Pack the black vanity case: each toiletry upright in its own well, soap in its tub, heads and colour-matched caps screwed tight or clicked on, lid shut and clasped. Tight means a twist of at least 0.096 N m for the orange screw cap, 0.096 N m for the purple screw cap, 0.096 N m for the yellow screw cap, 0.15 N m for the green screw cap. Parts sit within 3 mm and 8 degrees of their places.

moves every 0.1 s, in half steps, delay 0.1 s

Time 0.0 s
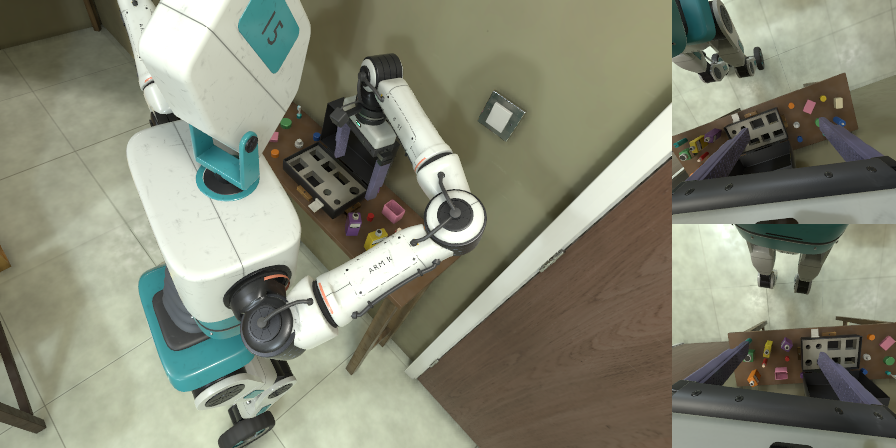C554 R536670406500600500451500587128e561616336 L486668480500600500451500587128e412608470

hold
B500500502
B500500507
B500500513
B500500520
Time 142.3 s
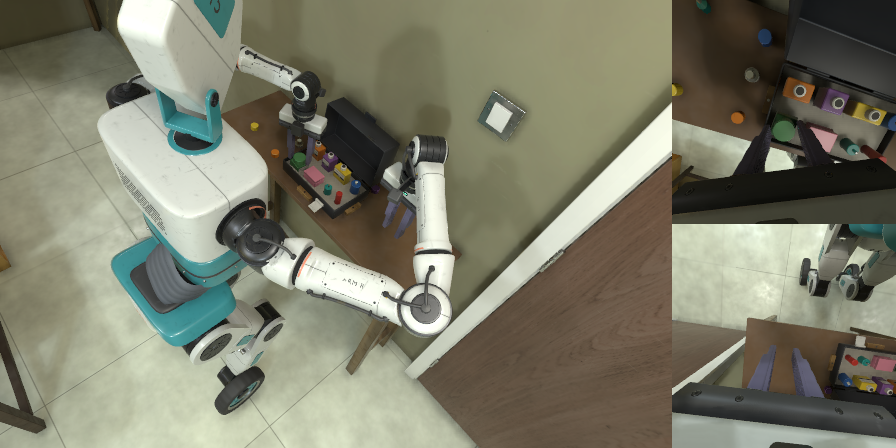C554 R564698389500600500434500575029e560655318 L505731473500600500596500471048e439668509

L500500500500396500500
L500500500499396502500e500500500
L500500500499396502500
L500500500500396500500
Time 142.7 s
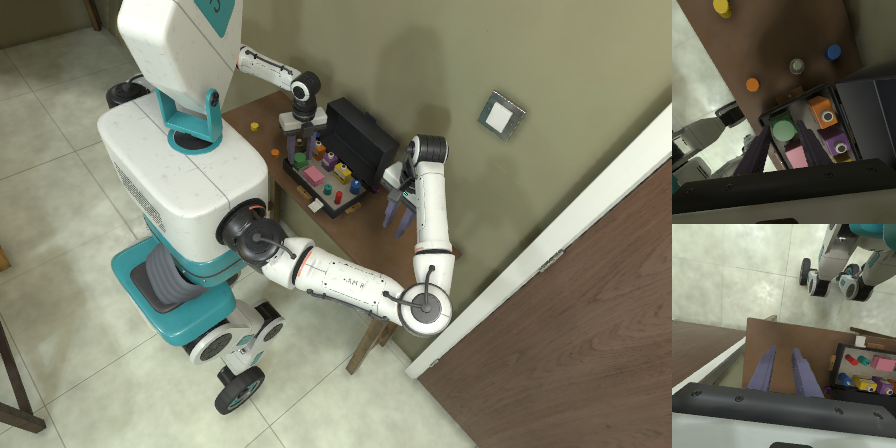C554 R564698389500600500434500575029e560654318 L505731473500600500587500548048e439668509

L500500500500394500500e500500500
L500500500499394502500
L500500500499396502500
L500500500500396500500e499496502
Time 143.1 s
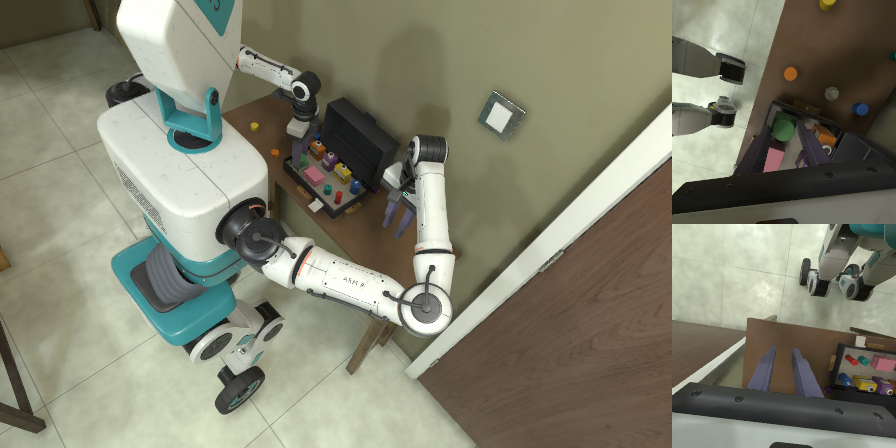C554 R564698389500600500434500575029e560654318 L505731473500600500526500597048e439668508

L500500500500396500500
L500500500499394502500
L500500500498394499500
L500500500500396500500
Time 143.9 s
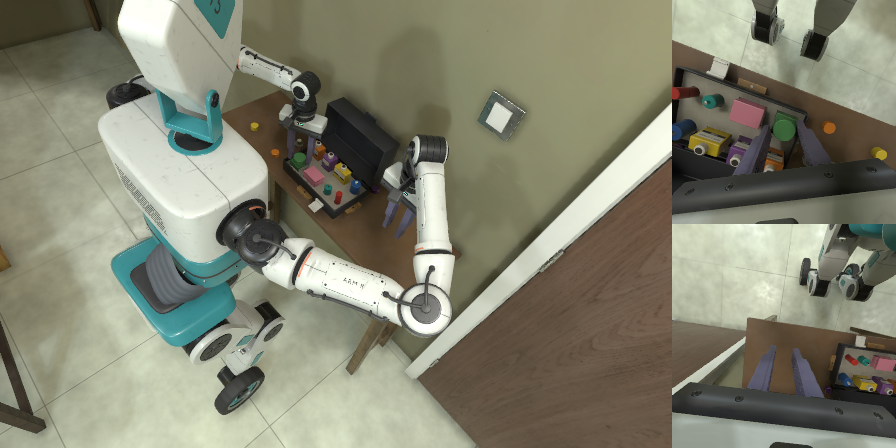C554 R564698389500600500434500575029e560655318 L506731473501600500406501534048e439668509

L500500500
hold
L500500500500500500460
L500500500500500500460
L500500500500500500460
hold
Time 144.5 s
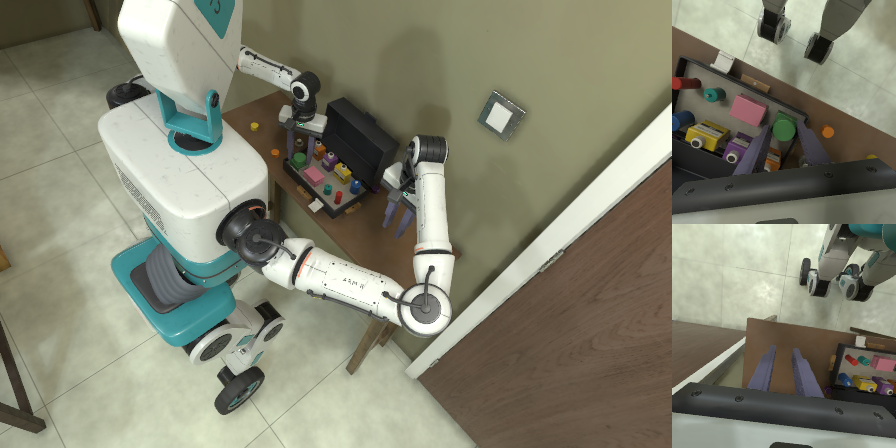C554 R564698389500600500434500575029e560655318 L505731473501600500403501526048e439669509

L500500500500500500460
L500500500500500500490
L500500500500500500490
L500500500500500500490
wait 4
L500502500500516500500
L500504500500542500500
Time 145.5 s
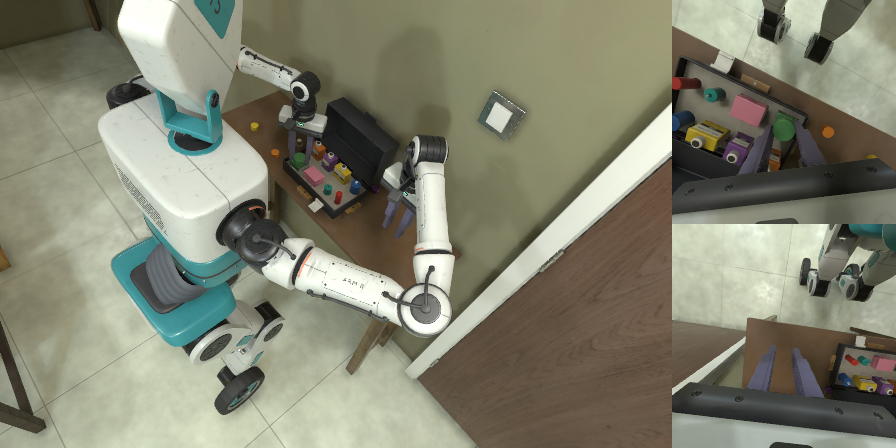C554 R564698389500600500434500575029e560655318 L505731473501600500403501525039e439669509

L500504500500566500500
L500506500500582500500
L500506500500590500500
L500506500500592500500
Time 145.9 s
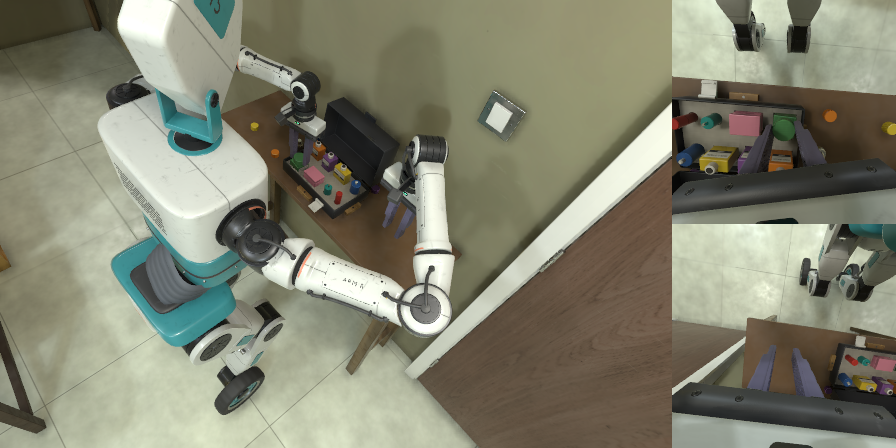C554 R564698389500600500434500575029e560655318 L505731473501600500424501565039e439669509

L500504500500592500500
L500504500501592498500
L500504500501594498500
L500504500500594500500
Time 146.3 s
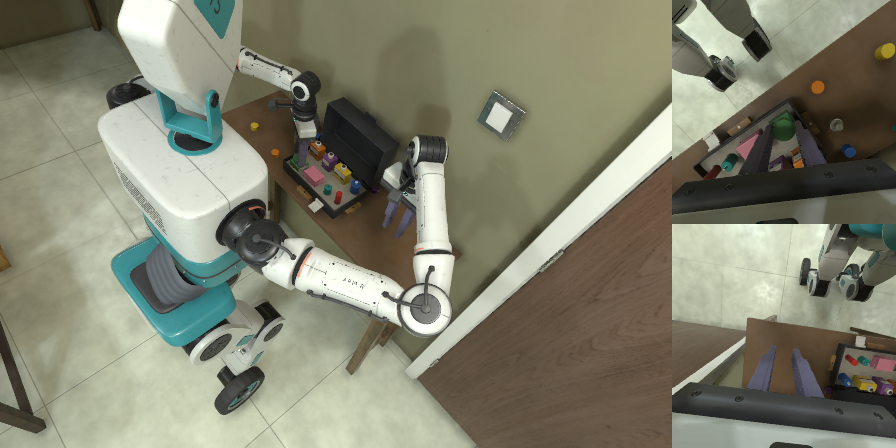C554 R564698389500600500434500575029e560655318 L505732473500600499475501597039e439670509

L500504500502592501500
L500504500501592498500
L500506500501594498500
L500504500501594498500
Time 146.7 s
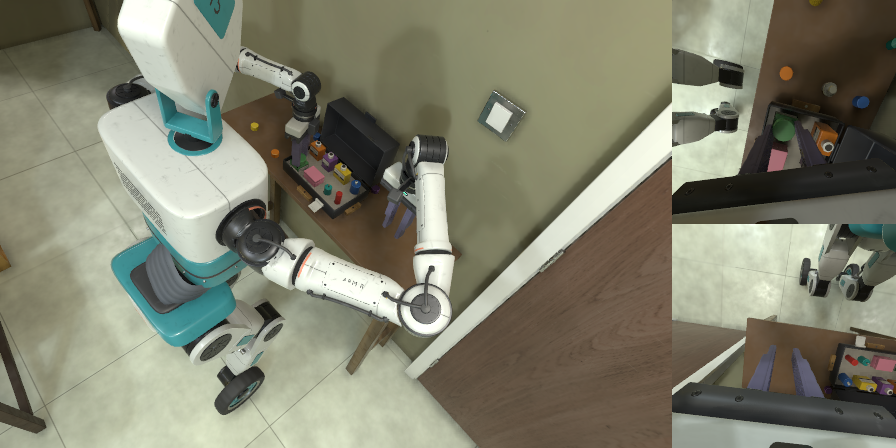C554 R564698389500600500434500575029e560655318 L505732473500600499552500586039e439670508

L500504500501592498500
L500504500501592498500
L500504500501594498500
L500504500501594498500
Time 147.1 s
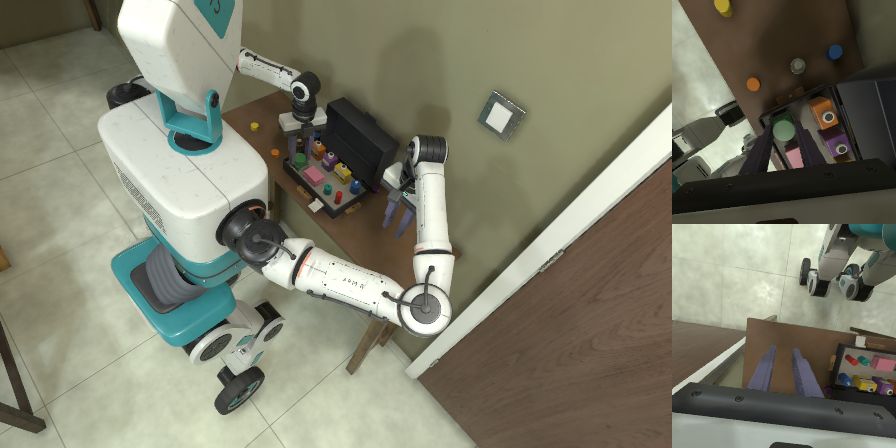C554 R564698389500600500434500575029e560655318 L505732473500600500595500532039e439670508

L502504501501594498500
L502504501500592500500
L500504500501592498500
L500504500501594498500
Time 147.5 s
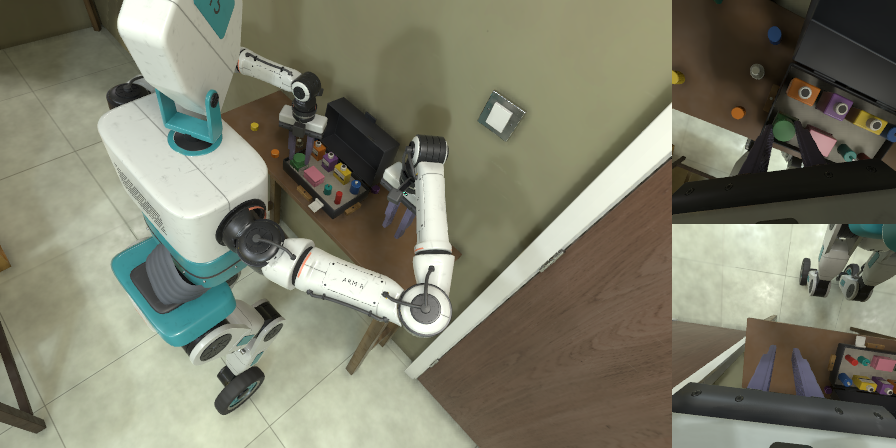C554 R564698389500600500434500575029e560655318 L505732473500600500593500463039e439670508

L500504500501592498500
L500504500498574499500
L500504500498554499500
L500504500500544500500
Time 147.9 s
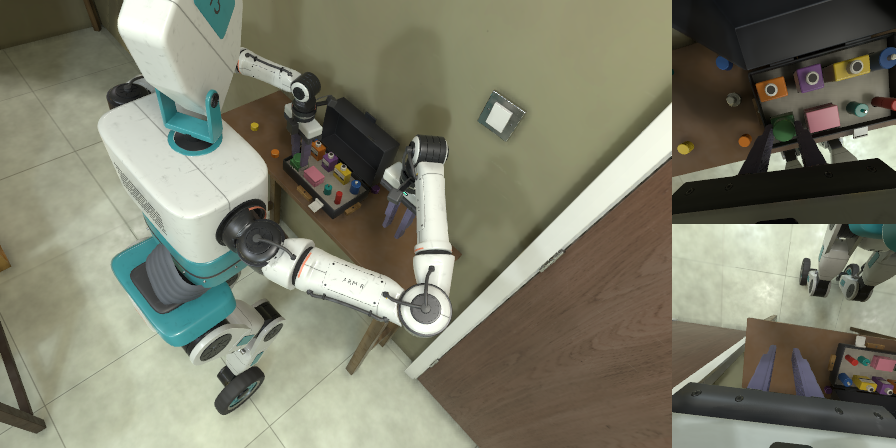C554 R564698389500600500434500575029e560655318 L505732473500600500552500415039e439671508

L500504500500542500500
L500504500500542500500
L500504500500542500500
L500504500500528500500
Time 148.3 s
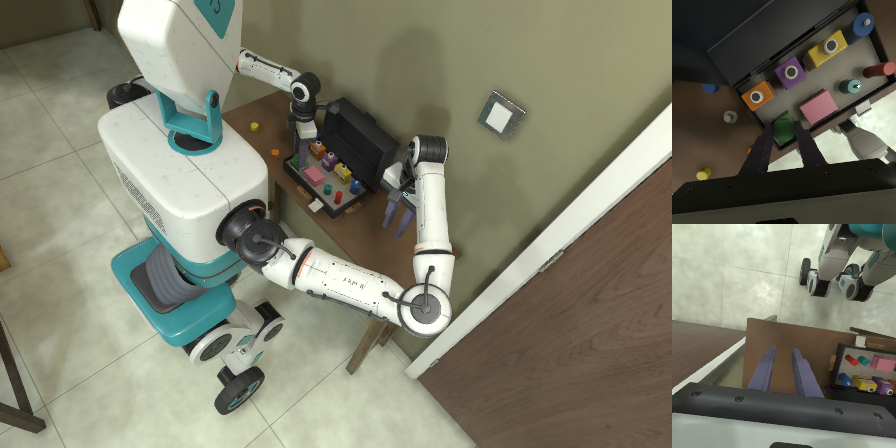C554 R564698389500600500434500575029e560655318 L505732473500600500524500403039e439671508

L498504499500514500500
hold
hold
L500500500500500500500
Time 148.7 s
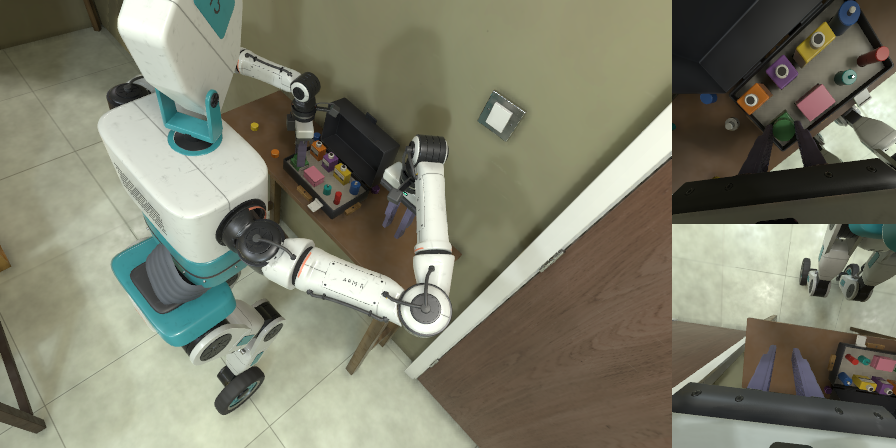C554 R564698389500600500434500575029e560655318 L505732474501600500513500401038e439671508

hold
hold
hold
L500500500500502500511
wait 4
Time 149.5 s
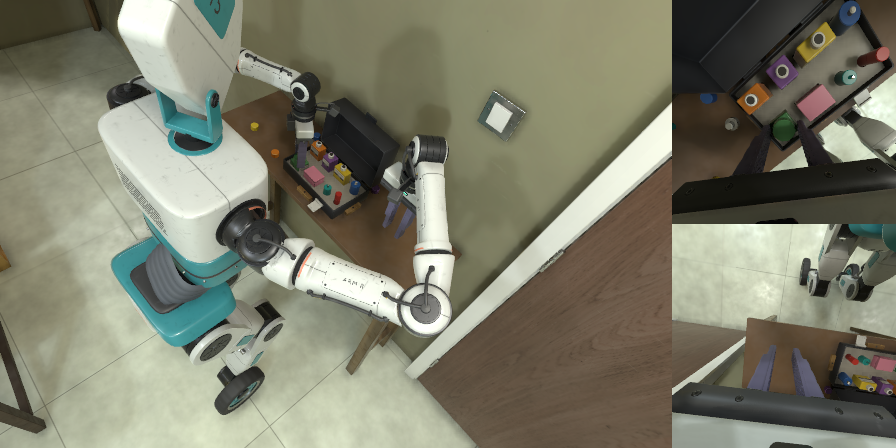C554 R564698389500600500434500575029e560655318 L505732474501600500513500401049e439671508

L500500500500500500500
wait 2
L498486499499504502500
L497470500499500502500
L489460514500478500500
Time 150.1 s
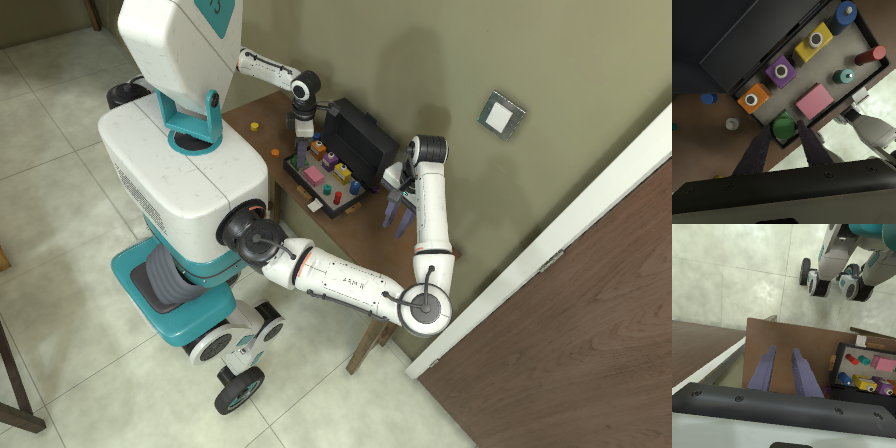C554 R564698389500600500434500575029e560655318 L505730473500600500512500401049e439670508

L476462530500454500500
L466480539500432500500
L463500542500416500500
L464510541499408502500
